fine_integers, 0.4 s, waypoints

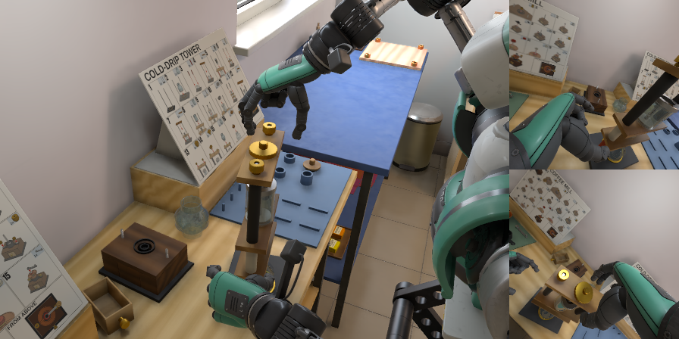R 418 41 1187, 4 -2 -100, 97 23 3, 63, tips 15 7 124, 24 86 125, 6 86 125, -10 40 63, -22 39 56. L 402 195 985, 19 -83 -53, -98 -22 0, 50, tips 15 -2 124, 15 -91 125, 6 -43 75, -10 -40 66, -22 -39 59. Base. Camera 186 704 1565, 31 -78 -55, -92 -40 4
41812,4146,118717,19192,24354,76,6341,1489,747,12428,2378,8563,12542,612,8614,12513,-995,3967,6347,-2188,3946,5565,40244,19499,98475,18112,-14477,10022,5002,1520,-213,12408,1539,-9100,12533,627,-4331,7456,-982,-4016,6592,-2175,-3914,5913,0,0,0

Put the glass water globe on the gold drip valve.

40492,3866,119266,19195,24366,38,6389,1506,672,12425,2375,8585,12542,608,8636,12516,-995,3967,6547,-2182,3957,5855,40251,19507,98488,18114,-14476,10024,4986,1536,-242,12411,1532,-9187,12529,629,-4334,7379,-985,-4046,6634,-2127,-3937,5876,-9,1,-1
